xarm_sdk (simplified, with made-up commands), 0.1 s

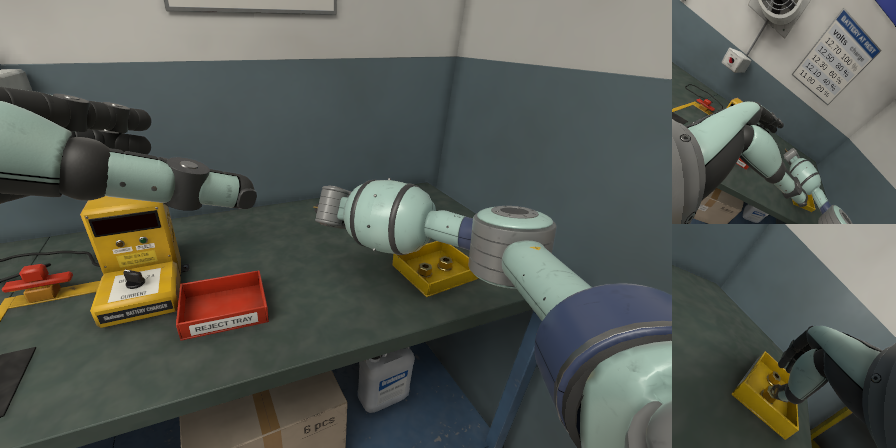R 576 -597 99, -18 -44 -88, -3 -89 46, 29, tips 15 25 124, 21 69 125, 4 69 125, -12 69 122. L 323 -98 457, 15 -95 -27, -99 -14 -6, 96, tips 15 12 123, 21 -106 124, 4 -106 125, -13 -107 122. Camera 121 -56 517, 69 -54 -48, -61 -79 1
right.set_servo_cartesian([575.6, -596.7, 98.5, 152.5, 8.6, -6.2])
right.set_gripper_position(253)
right.move_thumb(15.1, 25.2, 124.4)
right.move_index(20.9, 68.9, 125.4)
right.move_middle(4.1, 68.6, 125.3)
right.move_ring(-12.4, 69.1, 121.7)
left.set_servo_cartesian([323.0, -97.8, 456.6, -167.7, -74.0, -93.8])
left.set_gripper_position(850)
left.move_thumb(15.1, 12.0, 123.1)
left.move_index(21.1, -105.6, 124.2)
left.move_middle(4.0, -106.2, 125.3)
left.move_ring(-12.6, -106.9, 121.5)

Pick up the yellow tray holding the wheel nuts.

right.set_servo_cartesian([571.2, -600.2, 90.8, 151.2, 10.7, -8.4])
right.move_thumb(15.1, 24.9, 124.5)
right.move_index(20.9, 68.1, 125.6)
right.move_middle(4.1, 68.6, 125.4)
right.move_ring(-12.4, 69.0, 121.7)
left.set_servo_cartesian([322.6, -97.4, 456.7, -167.6, -74.0, -94.0])
